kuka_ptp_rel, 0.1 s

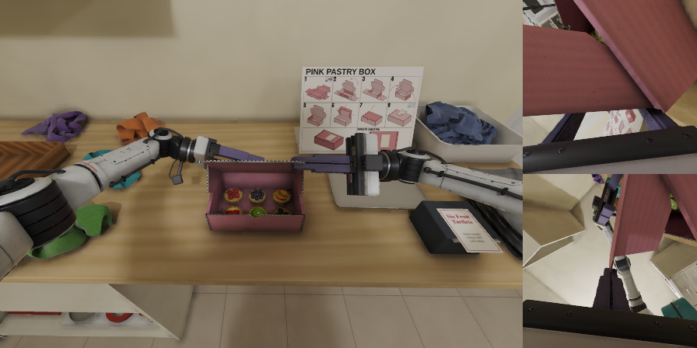R joints 72 48 -93 78 7 67 25, 491 -73 216, -8 99 11, -75 1 -66, 2. L joints 71 20 -84 36 -25 70 -41, 616 23 97, 0 -95 -31, 51 27 -82, 94. Torso joints 371. Base. Camera 153 0 505, 73 1 -69, 1 -100 0

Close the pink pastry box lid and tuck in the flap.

R: PTP_REL {A1 -0.03, A2 -0.01, A3 0.01, A4 -0.08, A5 0.01, A6 0.08, A7 -0.01}
R: GRIP(0.0)
L: PTP_REL {A1 0.01, A2 -0.08, A3 -0.01, A4 -0.10, A5 -0.01, A6 0.02, A7 0.01}
